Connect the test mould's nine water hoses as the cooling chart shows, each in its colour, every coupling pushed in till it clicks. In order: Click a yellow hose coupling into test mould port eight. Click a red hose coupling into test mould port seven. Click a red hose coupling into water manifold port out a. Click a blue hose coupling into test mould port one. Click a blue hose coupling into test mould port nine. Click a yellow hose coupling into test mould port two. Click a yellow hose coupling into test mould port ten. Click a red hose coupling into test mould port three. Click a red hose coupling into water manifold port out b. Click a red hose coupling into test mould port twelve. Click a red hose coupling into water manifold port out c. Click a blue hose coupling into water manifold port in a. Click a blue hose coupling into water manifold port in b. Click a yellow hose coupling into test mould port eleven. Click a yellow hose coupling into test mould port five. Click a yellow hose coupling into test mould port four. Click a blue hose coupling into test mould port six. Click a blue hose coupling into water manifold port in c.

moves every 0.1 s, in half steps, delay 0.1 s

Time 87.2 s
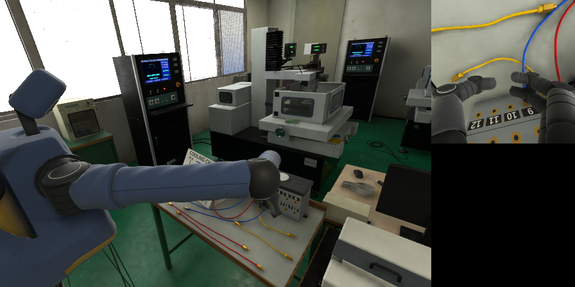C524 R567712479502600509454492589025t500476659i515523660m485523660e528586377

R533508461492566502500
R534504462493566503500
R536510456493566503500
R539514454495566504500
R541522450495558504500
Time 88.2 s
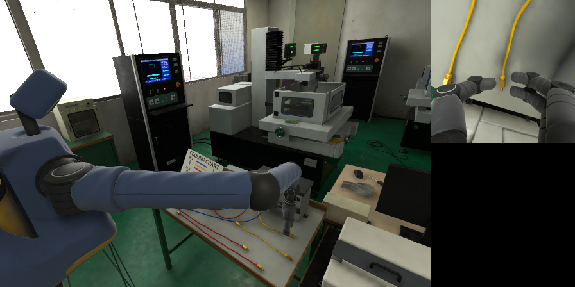C524 R586724458499600501540500591025t500476659i515523660m485523660e528595375

hold
hold
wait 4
R497496498
hold
hold
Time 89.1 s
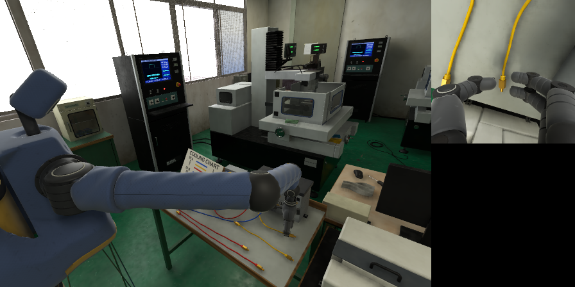C524 R586725458500600501540499592025t500476659i515523660m485523660e528595375

hold
R497506501
R500520500498502499500
R500530500
R499534502500502500500
R497528501
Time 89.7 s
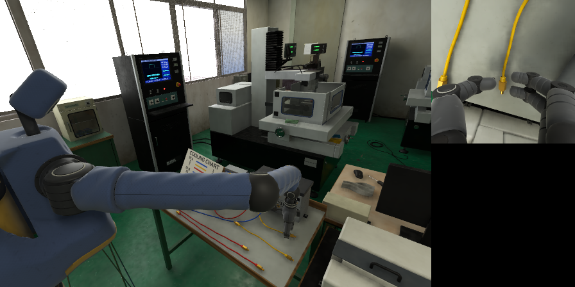C524 R586729458500600500541500591025t500476659i515523660m485523660e528598377

R498516499
R497506498
hold
hold
hold
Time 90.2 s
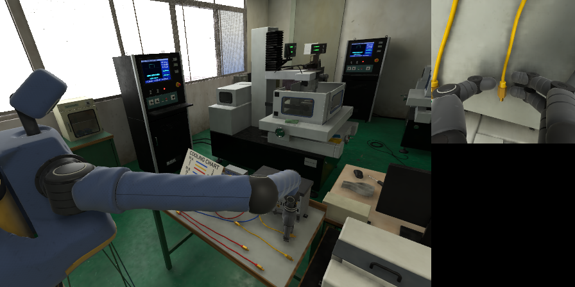C524 R586734458499600500541500591025t500476659i515523660m485523660e528601378

Rt500505500i500495500m500495500
hold
Ri500495500m500495500
Rt500503500i500495500m500495500
Rt500503500i500495500m500495500
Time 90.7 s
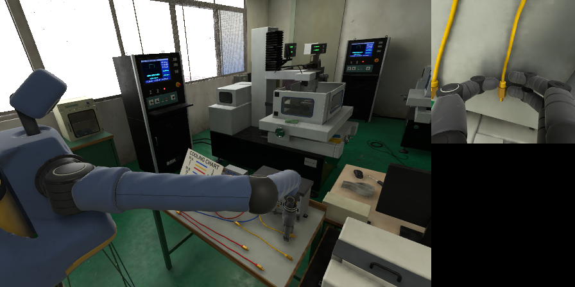C524 R586734458500600500541500591015t500481659i515518660m485518660e528601378

Rt500503500i500495500m500495500
Rt500504500i500495500m500495500
Rt500504500i500495500m500495500
Rt500499500i500495500m500500499
Rt500498499i500495500m500501499
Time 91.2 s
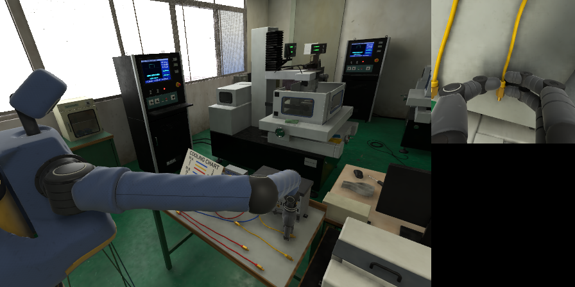C524 R586734458500600500541500591005t500484660i515511661m485513661e528600378

Ri500494499
Ri500494499
Rt500502499i500499499
Rt500505498i500498498m500497499
R496490500
